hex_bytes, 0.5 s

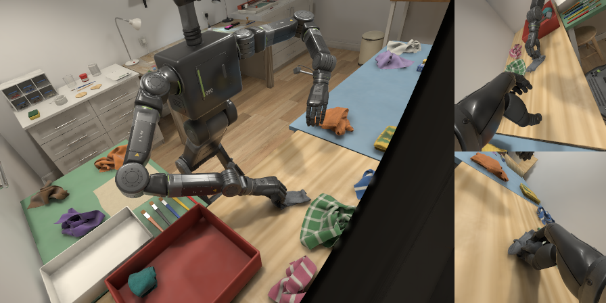R 51 789 645, 30 95 7, 93 -31 22, 3, tips 16 39 122, 21 57 124, 4 58 125, -12 56 122, -28 57 109. L 245 650 914, -3 100 -6, 42 7 91, 62, tips 15 -8 124, 21 -85 125, 4 -85 125, -13 -86 122, -28 -88 110. Base. Camera 1619, -11 64 76, 99 17 0

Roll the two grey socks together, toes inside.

8068437AAB6380D817FFF7F781D7F07F67DD7FB7FE7CD8057FF7D07F67FF7DA8008008008008008008005A7800800800800800800800800800800800800800800800800800800
